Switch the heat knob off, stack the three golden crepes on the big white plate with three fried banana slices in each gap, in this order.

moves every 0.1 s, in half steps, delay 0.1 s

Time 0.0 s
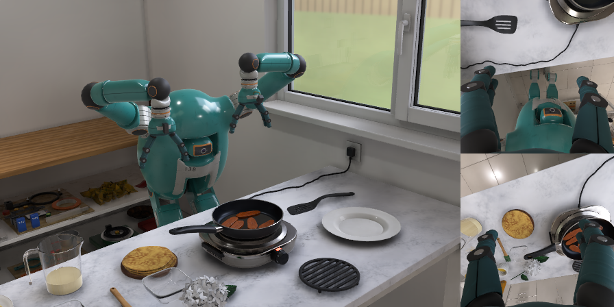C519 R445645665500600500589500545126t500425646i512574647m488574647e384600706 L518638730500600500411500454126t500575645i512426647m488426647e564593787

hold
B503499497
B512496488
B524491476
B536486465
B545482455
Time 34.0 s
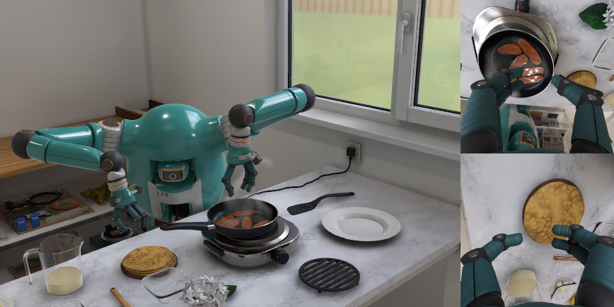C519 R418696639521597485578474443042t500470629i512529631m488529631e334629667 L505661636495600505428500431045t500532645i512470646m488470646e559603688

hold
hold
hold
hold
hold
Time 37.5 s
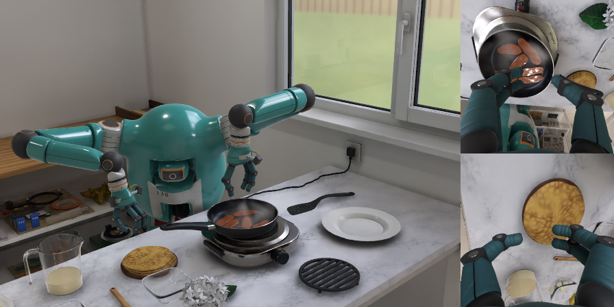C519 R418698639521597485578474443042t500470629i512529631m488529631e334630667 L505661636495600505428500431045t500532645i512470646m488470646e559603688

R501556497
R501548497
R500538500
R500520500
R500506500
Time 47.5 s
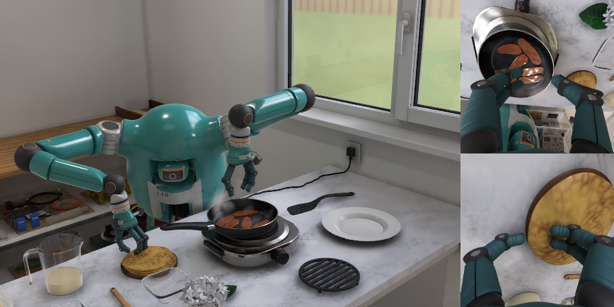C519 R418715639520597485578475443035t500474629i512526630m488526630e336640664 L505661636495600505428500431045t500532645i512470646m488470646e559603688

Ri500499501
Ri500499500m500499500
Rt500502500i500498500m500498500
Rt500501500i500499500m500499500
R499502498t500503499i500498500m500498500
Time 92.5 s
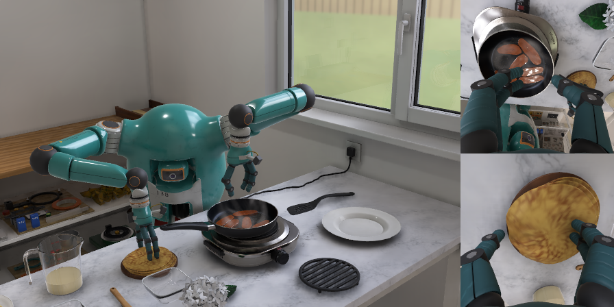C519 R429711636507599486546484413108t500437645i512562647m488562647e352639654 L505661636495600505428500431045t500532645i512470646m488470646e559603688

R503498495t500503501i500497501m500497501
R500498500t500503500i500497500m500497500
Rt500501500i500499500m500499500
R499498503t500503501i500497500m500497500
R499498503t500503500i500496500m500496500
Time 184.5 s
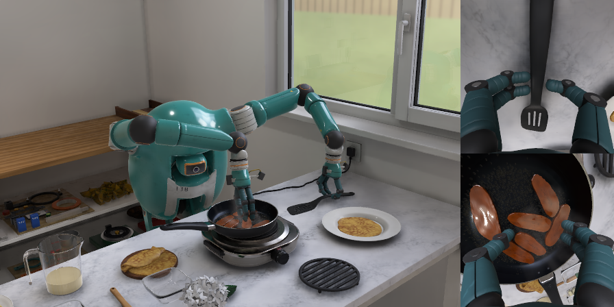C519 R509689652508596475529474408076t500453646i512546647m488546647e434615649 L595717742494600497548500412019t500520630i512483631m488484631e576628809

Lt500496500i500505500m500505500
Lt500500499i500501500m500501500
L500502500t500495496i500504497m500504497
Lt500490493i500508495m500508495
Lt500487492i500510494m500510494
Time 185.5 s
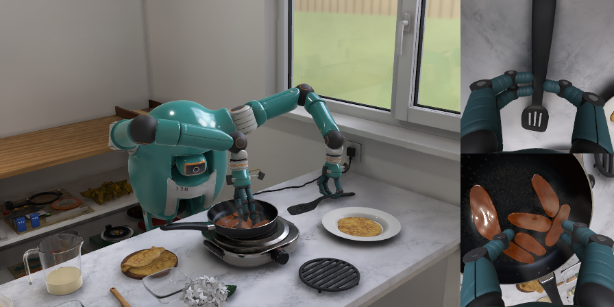C519 R509689652508596475529474408076t500453646i512546647m488546647e434615649 L595717742494600497548500412012t500516629i512487630m488488630e576628809

hold
hold
R500506500
R500510500
R500512500
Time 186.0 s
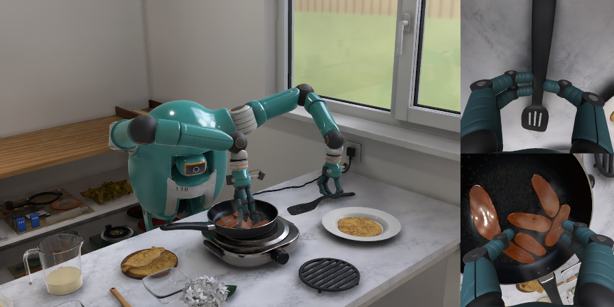C519 R509689652508596475529474408076t500453646i512546647m488546647e434616649 L595717742494600497548500412012t500516629i512487630m488488630e576628809

R499510498
R499508498
R502506499
hold
R500504500
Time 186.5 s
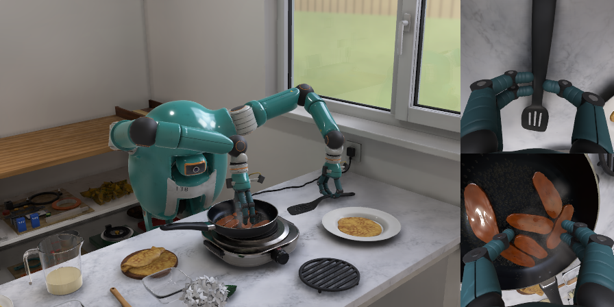C519 R509692652508596475529474408076t500453646i512546647m488546647e434617649 L595717742494600497548500412012t500516629i512487630m488488630e576628809

R500504500
R500504500
R500500500 L500500500
hold
Li500512494m500511494
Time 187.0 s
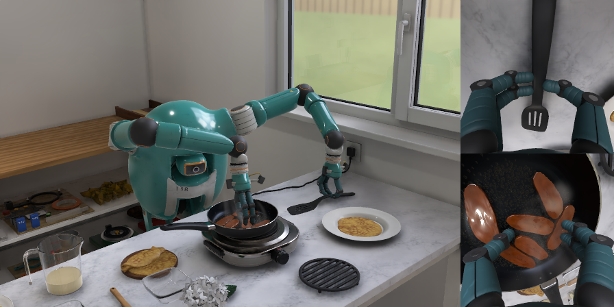C519 R509692652508597475529474408076t500453646i512546647m488546647e434617649 L595717742494600497548500412012t500516629i512487630m488488630e576628809

hold
Rt500499500
hold
hold
hold
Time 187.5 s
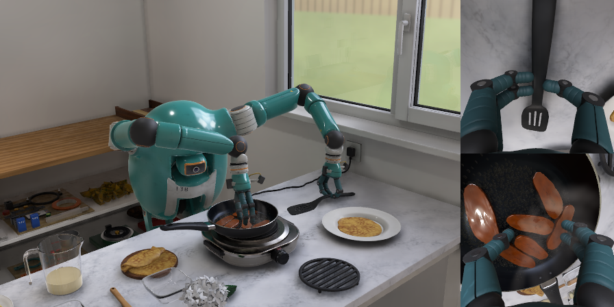C519 R509692652508596475529474408076t500453646i512546647m488546647e434617649 L595717742494600497548500412012t500516629i512487631m488488630e576628809

hold
hold
hold
hold
hold
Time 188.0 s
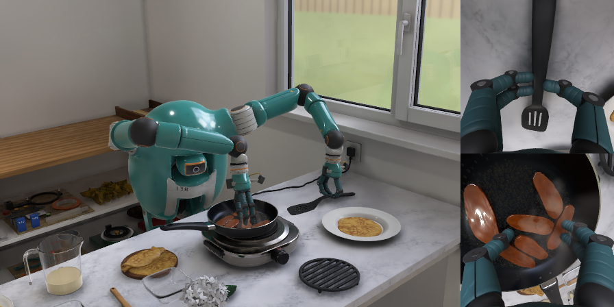C519 R509692652508596475529474408076t500453646i512546647m488546647e434617649 L595717742494600497548500412012t500516629i512487631m488488630e576628809

hold
hold
hold
hold
hold
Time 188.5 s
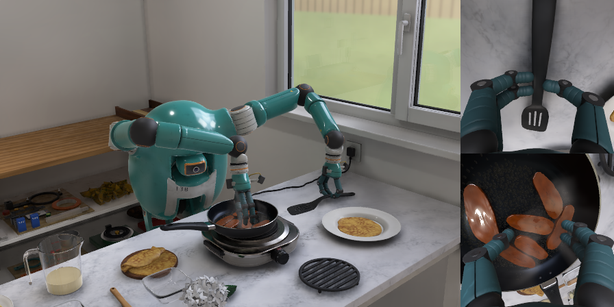C519 R509692652508596475529474408076t500453646i512546647m488546647e434617649 L595717742494600497548500412012t500516629i512487631m488488630e576628809

hold
hold
Lt500488494i500512492
hold
hold
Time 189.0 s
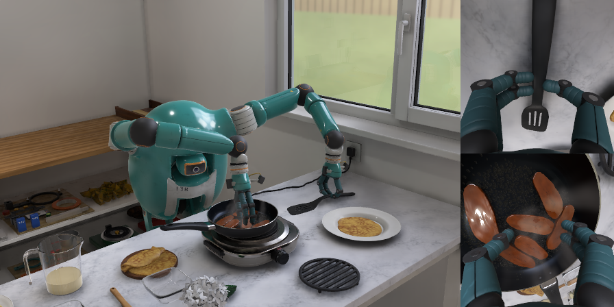C519 R509692652508596475529474408076t500453646i512546647m488546647e434617649 L595717742494600497548500412012t500516629i512487630m488488630e576628809

hold
hold
hold
hold
hold
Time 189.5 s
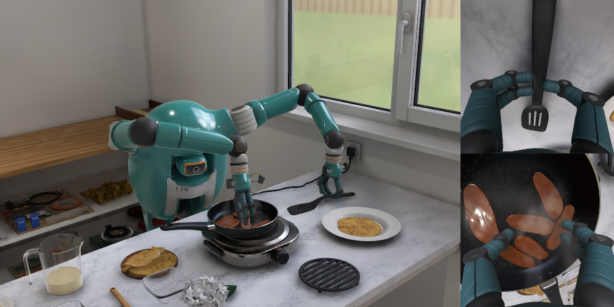C519 R509692652508596475529474408076t500453646i512546647m488546647e434617649 L595716742494600497548500412012t500517629i512487630m488488630e576628809

hold
Rt500500499
hold
hold
Rt500500501
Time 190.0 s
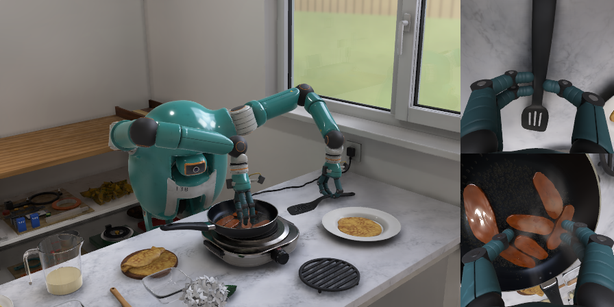C519 R509692652508596475529474408076t500453645i512546647m488546647e434617649 L595716742494600497548500412012t500517629i512487630m488488630e576628809

Rt500500501
hold
hold
hold
hold
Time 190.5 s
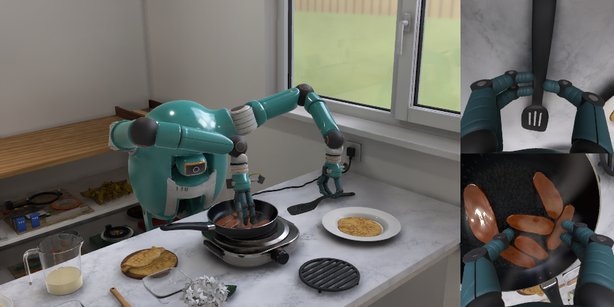C519 R509692652508596475529474408076t500453646i512546647m488546647e434617649 L595716742494600497548500412012t500517629i512487630m488488630e576628809

hold
hold
R502500499 L500498500
R506500494 L500480500
R513500487 L500462500
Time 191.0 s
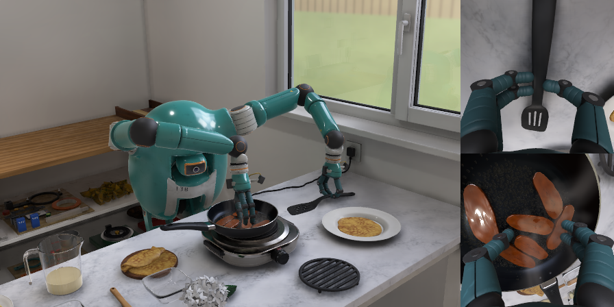C519 R509692652508596475529474408076t500453646i512546647m488546647e434617649 L595716742494600497548500412012t500517629i512487630m488488630e576628810

R520500491 L500454500
R527500498 L499452498500502500500
R527500500 L502444493500504500500i500510495e496508508
R527500498 L503434489500506500500
R523500494 L502420480500510500500t500486491i500509496
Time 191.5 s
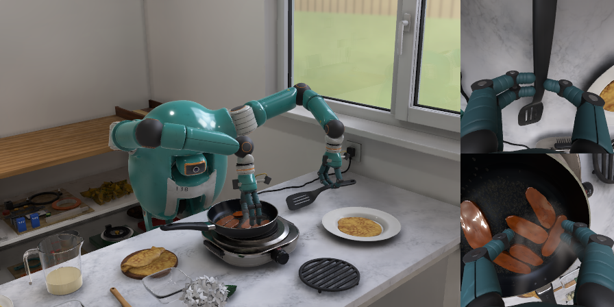C519 R515692650508597475529474408076t500453646i512546647m488546647e440619651 L595702741494600497546500411011t500518631i512489628m488490629e574629812

R520498496 L502410474502516499500
R506480500 L509406463501520496500e519492469
R490458509 L516412453499522490500e524490458
R483434518 L521426443499524484500e528486449
R479420526503500501500 L527440434499526477500e528482443
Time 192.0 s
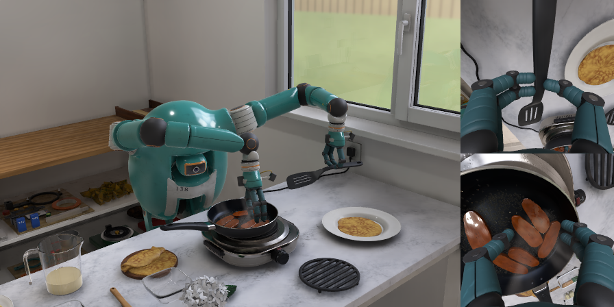C519 R517686651508596475529474408076t500453646i512546647m488546647e439615652 L598678732499600497531497405011t500518631i512489628m488490629e579626804

R467436548509500503500 L532454431498526475500
R458460571514500504500 L532460431496526476500t500485490i500508497m500507496
R454484584516500505500 L533462433496526476500
R454500591519500506500e485488499 L531462435496524476500
R452510593519500506500e489494497 L526468443497522478500
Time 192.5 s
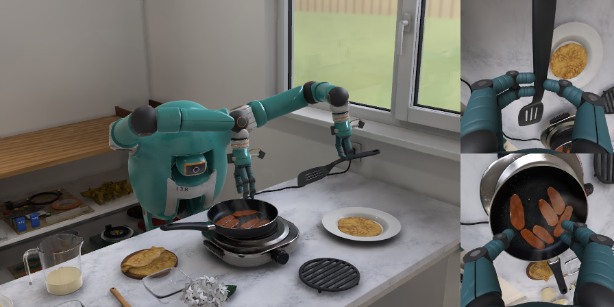C519 R507674668505599485529484406076t500453646i512546647m488546647e433608652 L607666713520598493505492400011t500517631i512489629m488490629e585621789

R454510591519500506500e493498498 L519476456498518482500
R458508579517500507500e495500497 L513486477
R466506564515500506500e497500499 L504496492499502496500
R481504538e497500499
hold
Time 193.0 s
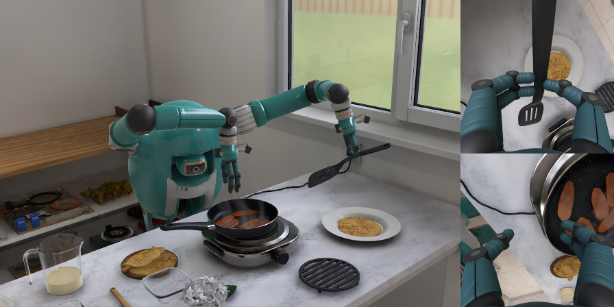C519 R496676689500600499530499405076t500453646i512546647m488546647e432607652 L610662705529595489494490401011t500517631i512489629m488490629e585620785

Lt500485488i500508497
L500498500
hold
hold
hold
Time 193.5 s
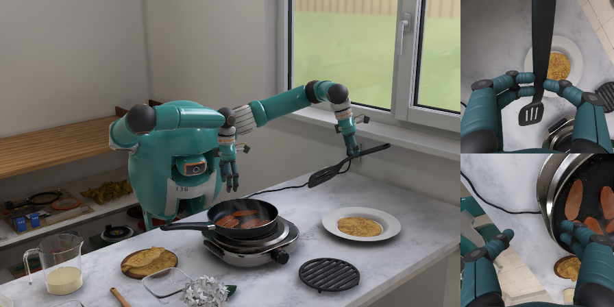C519 R496676690500600500530500405076t500453646i512546647m488546647e432607652 L611662705529595489494490401011t500517631i512489629m488490629e585620785

hold
hold
Li500508498m500508496
hold
hold
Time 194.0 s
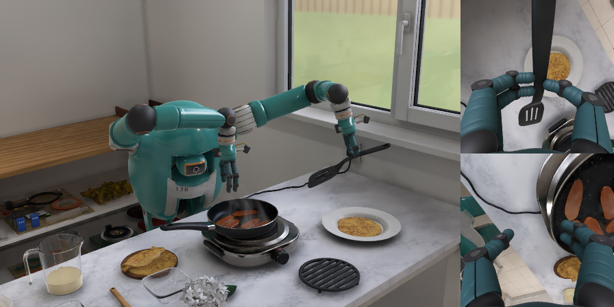C519 R496676689500600500530500405076t500453646i512546647m488546647e432607652 L610662705529595489494490401011t500517631i512489629m488490629e585620785

hold
hold
hold
hold
hold
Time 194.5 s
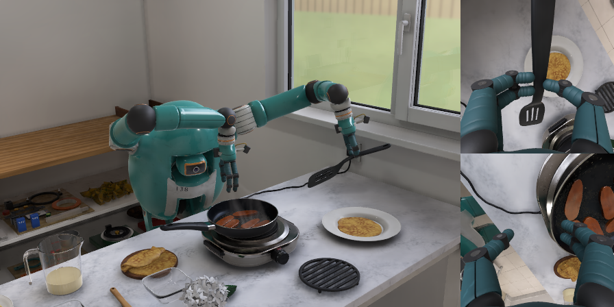C519 R496676689500600500530500405076t500453646i512546647m488546647e432607652 L610662705529595489494490401011t500517631i512488629m488490630e585620785

hold
hold
hold
hold
hold
